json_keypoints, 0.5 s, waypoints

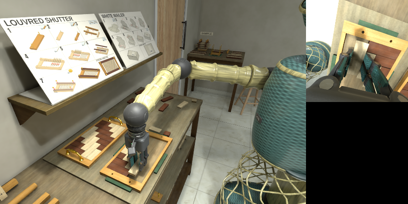R 744 269 64, 0 -1 -100, 95 -33 0, 32. Camera 617 797 634, 11 -87 -47, -99 -13 0
{"arm": {"points": [744.2, 269.8, 184.0, 719.6, 277.4, 63.9, 769.1, 260.3, 64.1]}}

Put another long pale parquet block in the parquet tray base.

{"arm": {"points": [746.1, 273.2, 180.4, 736.8, 276.1, 60.3, 756.6, 269.2, 60.4]}}
